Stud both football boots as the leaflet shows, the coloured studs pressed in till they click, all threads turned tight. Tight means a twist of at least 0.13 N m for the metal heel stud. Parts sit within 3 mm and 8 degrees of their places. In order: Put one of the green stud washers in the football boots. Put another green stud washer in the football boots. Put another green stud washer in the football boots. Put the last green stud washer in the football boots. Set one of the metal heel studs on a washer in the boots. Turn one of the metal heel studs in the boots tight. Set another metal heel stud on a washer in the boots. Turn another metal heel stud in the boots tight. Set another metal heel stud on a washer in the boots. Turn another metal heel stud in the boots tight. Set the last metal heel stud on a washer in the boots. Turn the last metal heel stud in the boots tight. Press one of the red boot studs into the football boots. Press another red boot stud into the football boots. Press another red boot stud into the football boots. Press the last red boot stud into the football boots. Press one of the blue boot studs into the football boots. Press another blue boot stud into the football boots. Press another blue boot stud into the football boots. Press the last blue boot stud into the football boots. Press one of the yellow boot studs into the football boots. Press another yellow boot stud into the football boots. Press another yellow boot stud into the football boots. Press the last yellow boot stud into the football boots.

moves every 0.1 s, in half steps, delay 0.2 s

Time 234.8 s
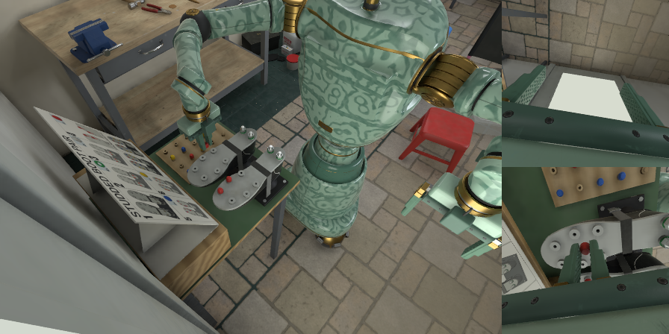C555 R465662381501600501568499573014e457611453 L586632304500600500569500428110e653596324

R518508470
hold
R503502498
hold
hold
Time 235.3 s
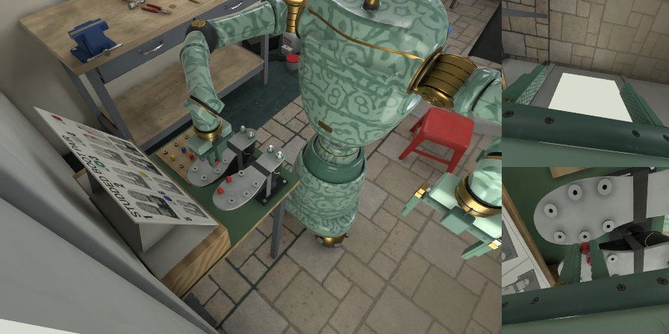C555 R472664369501600501568499573014e462611441 L586632304500600500569500428110e653596324

R498516501
R498532501
R498534501
R501526502
R501518502
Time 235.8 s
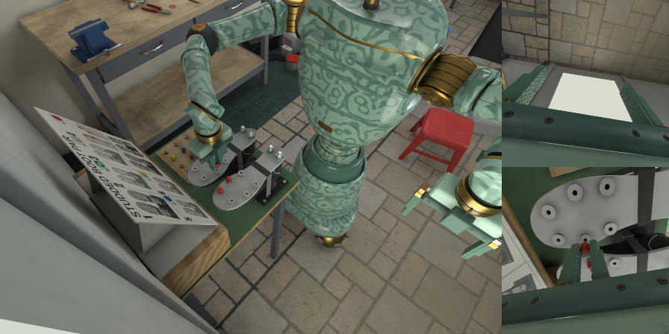C555 R472669369501600501568499573014e462614441 L586633304500600500569500428110e654596324

R501514502
R500514500
R500516500
R501516502
R501520502
